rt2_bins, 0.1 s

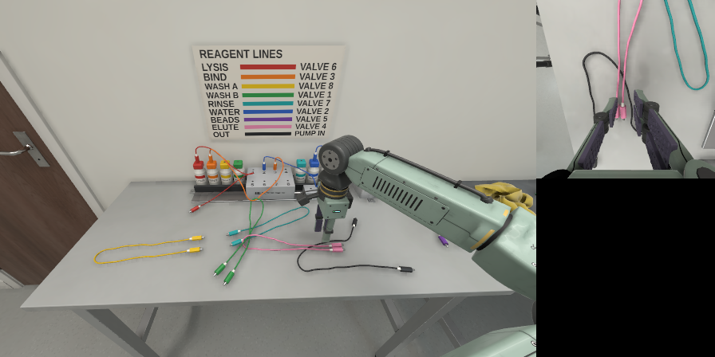R 627 -112 916, 1 -2 -100, 99 13 0, 26. Base. Head 6 36. Camera 243 9 1364, 81 8 -58, 10 -100 0

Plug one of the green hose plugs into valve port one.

0 128 128 128 128 128 128 235 128 128 128 128 128
